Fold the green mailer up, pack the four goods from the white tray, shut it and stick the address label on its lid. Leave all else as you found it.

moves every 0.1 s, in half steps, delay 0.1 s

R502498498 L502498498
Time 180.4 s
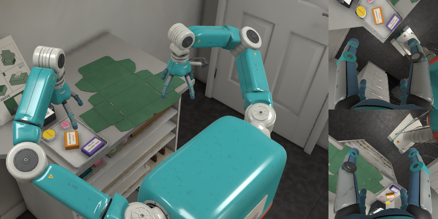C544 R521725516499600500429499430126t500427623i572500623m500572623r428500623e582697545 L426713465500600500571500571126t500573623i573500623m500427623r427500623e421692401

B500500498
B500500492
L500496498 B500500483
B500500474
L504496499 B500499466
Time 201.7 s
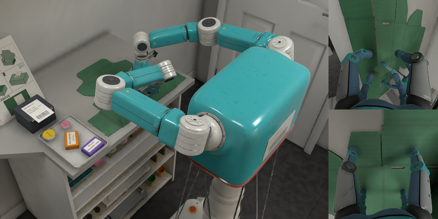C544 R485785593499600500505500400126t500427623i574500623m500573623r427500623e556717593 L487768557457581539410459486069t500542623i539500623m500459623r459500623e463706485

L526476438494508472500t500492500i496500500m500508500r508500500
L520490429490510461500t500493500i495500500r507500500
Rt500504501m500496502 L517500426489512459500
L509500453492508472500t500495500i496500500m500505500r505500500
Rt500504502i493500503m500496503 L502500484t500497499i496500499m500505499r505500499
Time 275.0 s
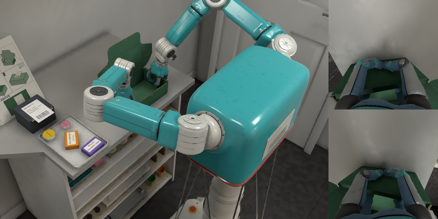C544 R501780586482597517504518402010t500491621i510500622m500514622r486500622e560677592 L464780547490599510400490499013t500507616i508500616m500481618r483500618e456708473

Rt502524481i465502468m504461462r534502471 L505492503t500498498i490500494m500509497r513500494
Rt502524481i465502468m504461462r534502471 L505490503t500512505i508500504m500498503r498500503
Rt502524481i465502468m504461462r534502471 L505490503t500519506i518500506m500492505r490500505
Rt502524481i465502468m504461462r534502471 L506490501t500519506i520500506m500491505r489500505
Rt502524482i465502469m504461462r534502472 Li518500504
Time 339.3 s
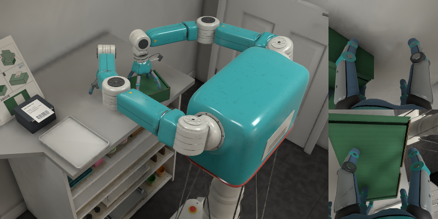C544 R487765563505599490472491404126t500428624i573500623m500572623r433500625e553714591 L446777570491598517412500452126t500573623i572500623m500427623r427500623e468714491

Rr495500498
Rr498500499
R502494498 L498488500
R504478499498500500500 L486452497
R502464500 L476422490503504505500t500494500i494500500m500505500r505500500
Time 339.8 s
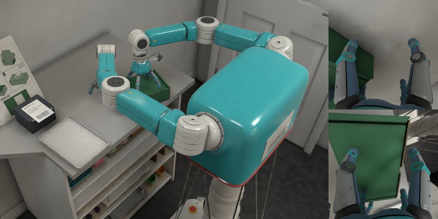C544 R487765563506599489472491404126t500427623i573500623m500572623r427500623e553714590 L446776570491598517412500452126t500573623i572500623m500427623r427500623e468713491

R502464500 L468436470511510513500
R504470501 L464464449516516518500t500495500i495500500m500505500
R505474503t500503501i496500501m500496501r504500501 L459480429521520525500t500490500i495500500m500510500r509500499
R512476511502500502500t500510503i486500504m500486504r515500504 L455482416526526530500i495500500m500504500r509500500
R518478519501500506500t500505500i495500500m500495500r505500500 L453486407529530533500t500491500i488500500m500510500r511500500
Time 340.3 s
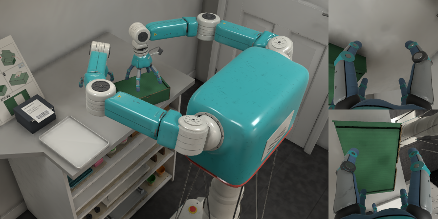C544 R488757564507599488472490404126t500428623i572500623m500572623r428500623e553710591 L437763560480594529408492462117t500565623i565500623m500435624r434500624e455705473

R521482523500502508500t500503499i498500499m500498499r502500499 L452486405531530534500t500494500i488500500m500510500r511500500
R524488528500502508500t500507499i495500498m500495498r504500498 L452488405531530536500t500494500i489500500m500511500r511500500
R526492530500500508500t500507502i489500502m500489502r511500502 L452488405531530536500t500495500i488500500m500511500r511500500
R526492530500500508500t500500499i500500499m500500499r501500499 L449488407531530536500t500494500i488500500m500511500r511500500
R524490528500500508500t500505499i498500499m500498499r502500499 L449488407531530536500t500494500i488500500m500511500r511500500e519504379
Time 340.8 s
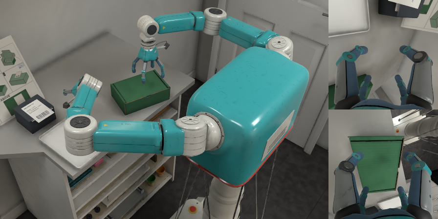C544 R493754571499599489472489405108t500439624i560500624m500560624r440500624e561709601 L423759535465571561407468483091t500553623i550500623m500449624r451500623e448705432

R524490528500500508500t500508498i493500498m500494498r507500498 L449488407531530534500t500492500i488500500m500511500r512500500
R526490530500502508500t500510499i491500499m500491499r510500499 L449488407531530534500t500492500i488500500m500512500r512500500
R526492530500502508500t500509500i489500500m500489500r511500500 L450492413529528533500t500492500i488500500m500512500r512500500
R526490530501500506500t500507500i495500500m500490500r505500500 L454496424526524530500t500488500i487500500m500513500r513500500e521528451
R526490530501500506500t500506500i489500500m500488500r511500500 L460508450521520523500t500488500i487500500m500513500r513500500e511530480
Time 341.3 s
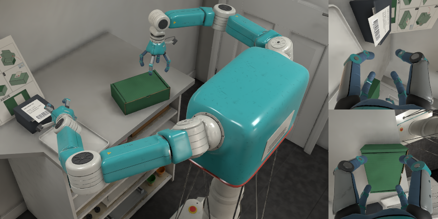C544 R500752580491599489472487405087t500450623i550500623m500550623r451500623e574709610 L408757508468536588420440496060t500541623i531500623m500467624r469500624e456710402

R526490530500500508500t500505500i490500500m500494500r505500500 L469528481515514516500t500488500i494500500m500509500r506500500e498542508
R524490530500500508500t500506500i488500500m500490500r512500500 L482548508508508508500t500487499i494500499m500507499r506500499e492550525
R524490530500500508500t500507500i493500500m500495500r510500500 L488558528t500494500e486548542
R519492523501502506500t500511500i495500500m500495500r505500500 L494548527t500492497i485500494m500515494r516500494e490536537
R510494510t500505500i496500500m500495500r505500500 L499518514t500498500i499500500m500502500r501500500e496518516
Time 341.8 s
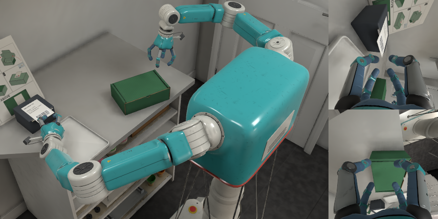C544 R506750588484598489473485405067t500458623i538500623m500539623r462500623e582709615 L401766507473525593427432497032t500524623i521500623m500479623r479500623e455719407

Rt500505500 Lt500495498i494500497m500507497r507500497e500506502
R503496497t500504499i492500498m500492498r509500498 L500496498t500487495i485500492m500515492r515500492
Rt500511497i484500495m500484495r516500495 Lt500501501i502500501m500498501r498500501
Rt500503500i495500499m500495499r504500499 L494496507t500497499i496500498m500504498r504500498
Rt500498501i505500501m500505501r495500501 L480496518t500505503i512500505m500489505r488500505
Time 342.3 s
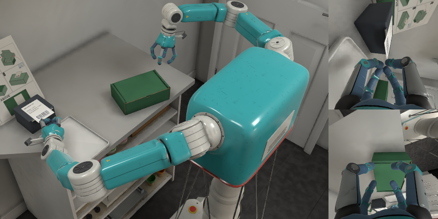C544 R507750589483598490473485405042t500471621i526500621m500526621r475500621e584709616 L401769509473525593427432497013t500517621i510500619m500490619r490500619e454722409

Ri509500503m500509503r491500503 L470496526t500502502
L467496527500498502500
L475496521i504500502
hold
Lm500499500
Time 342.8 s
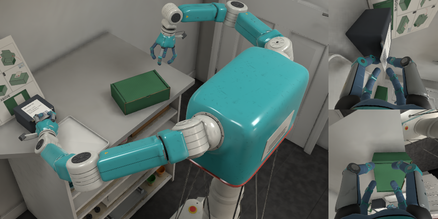C544 R507750589483598490473485405053t500467623i533500623m500533623r467500623e584709616 L393769515472524593427431496025t500520623i520500623m500481623r481500623e451722418

L502496498
Lt500495500i495500500m500505500r504500500
Lm500504500
Lt500495500i495500500m500505500r505500500
Lt500495500i494500500m500505500r505500500
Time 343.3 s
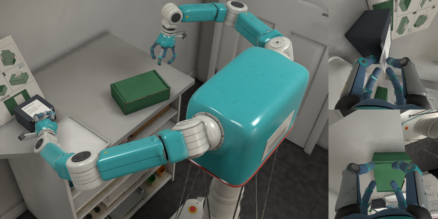C544 R507750589483598490473485405054t500467623i534500623m500534623r467500623e584709616 L393769515472525593427431496020t500516623i517500623m500483623r483500623e451722418

Lt500495500i495500500m500505500r505500500
Lt500495500i494500500m500505500r505500500
Lt500495500i494500500m500505500r505500500
Lt500495500i494500500m500505500r505500500
Lt500500499i494500500m500505500r505500500
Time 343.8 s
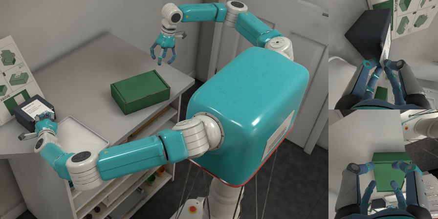C544 R507750589483598490473485405054t500467623i534500623m500534623r467500623e584709616 L393769515472524593427431496007t500510623i510500624m500490623r489500623e452722418

Lt500501499i494500499m500506499r506500499
Lt500492496i490500494m500509495r509500495
Lt500480489i474500480m500525481r525500482
Lt500473480i464500464m500535466r536500466
Lt500479485i469500473m500530474r531500473
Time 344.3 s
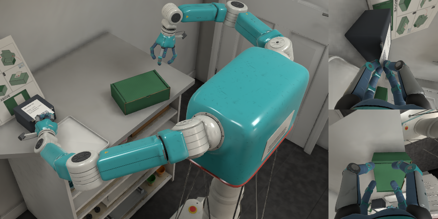C544 R507750589483598490473485405054t500467623i534500623m500534623r467500623e584709616 L393769515472524593427431496000t500506622i506500624m500493623r492500624e452722418

L500498498t500479484i468500471m500530473r532500471
Lt500477482i465500467m500533469r535500467
Lt500475479i463500462m500535464r537500462
L503496497t500474477i462500459m500536462r538500459
L506490493
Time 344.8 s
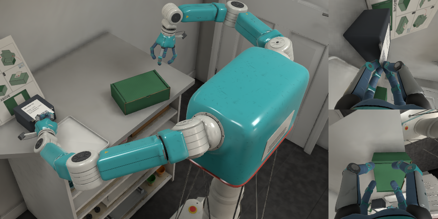C544 R507750589483598490473485405054t500467623i534500623m500534623r467500623e584709616 L393769515472524593427431496000t500505622i506500623m500494622r493500623e451722418

L510484490t500474478i463500460r537500461
L508476490
L506466493t500478483i468499470m500531472r531500471
L502458498t500481486i471499476m500528477r528500476
L502452498i471499476
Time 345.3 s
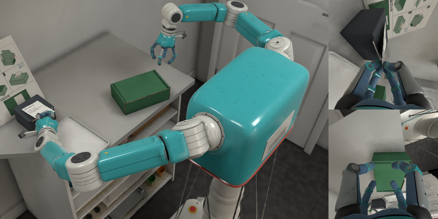C544 R507750589483598490473485405054t500467623i534500623m500534623r467500623e584709616 L395763513472524593427431496000t500505622i505500623m500494622r494500622e452717414

L506446493i471499475
L513440487
L520432482
L520444482i470499475
L512472491i470499475
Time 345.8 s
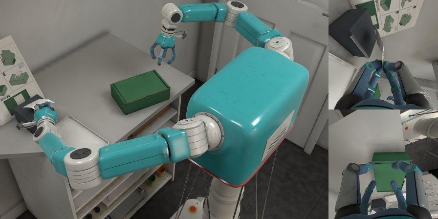C544 R507750589483598490473485405054t500467623i534500623m500534623r467500623e584709616 L398748511472524593427431496000t500505622i505500623m500494622r494500622e454706408

Li470499475
Li470499475
Li470498475
L523496509500504500500i470498475m501528477
L559496528500508500500i470498475m501528477
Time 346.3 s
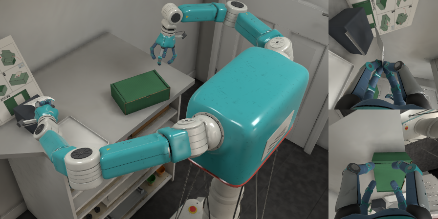C544 R507750589483598490473485405054t500467623i534500623m500534623r467500623e584709616 L398747510472524593427431496000t500505622i505500623m500494622r494500622e454706407

L585498540500510500500i470498475m501528477
L595498544502512500500i470498475m501528477
L594498546502514500500i470498475m501528477
L594498546500514500500i470498475m501528477
L594498546500512500500i470498475m501528477
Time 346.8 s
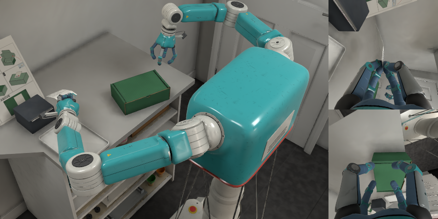C544 R507750589483598490473485405054t500467623i534500623m500534623r467500623e584709616 L422747522483524595427431504000t500505622i505500623m500494622r494500622e454713407

L595498544500512500500i470498475m501528477
L593498544500512500500i470498475m501528477
L592498545502512500500i470498475m501528477
L592498545502514500500i470498475m501528477
L592498545500514500500i470497475m501528477e501550541
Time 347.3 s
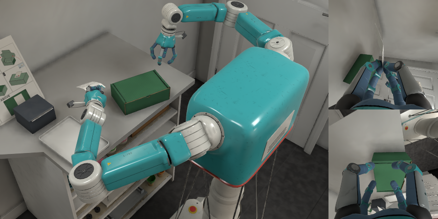C544 R507750589483598490473485405054t500467623i534500623m500534623r467500623e584709616 L445748534492524597428431511000t500505622i505500623m500494622r494500622e455727411

L594498546500512500500t501480486i470497475m501528477e502546548
L594498546500512500500t501480486i470497475m501528477
L593498544500512500500i470497475m502528477e512558558
L591500543500512500500t501480485i470497475m502528477
R487498493t500502500i496500499m500496499r504500499 L585506540500510500500t501480485i470497475m502528477
